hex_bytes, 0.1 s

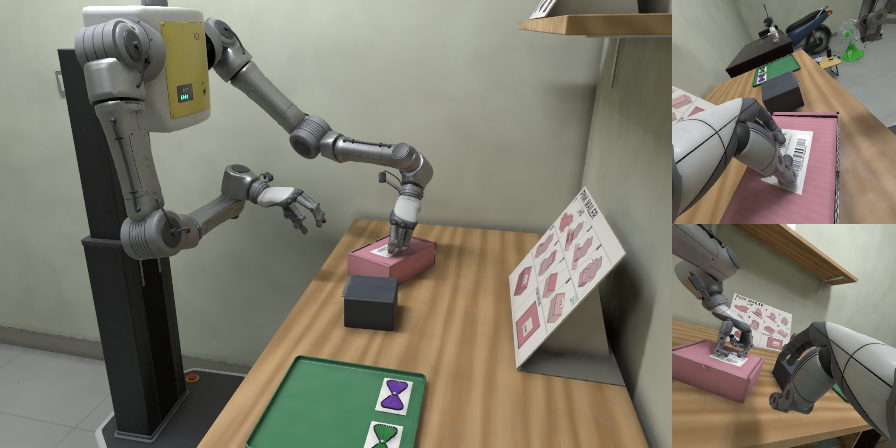R -68 478 1290, 61 79 -10, 60 -54 -60, 53, tips 13 16 134, 26 85 135, 7 86 135, -11 43 71. L 140 556 1301, -25 97 -2, 10 5 99, 10, tips 17 -32 123, 18 -69 124, 7 -47 80, -11 -43 71. Base. Camera 1430, 0 35 94, 100 1 0

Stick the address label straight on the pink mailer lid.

7FC7FD7F78008008007CF8008008008008008008008008008008008007F680383E800800800E97800800800800800800800800800800800800800800800
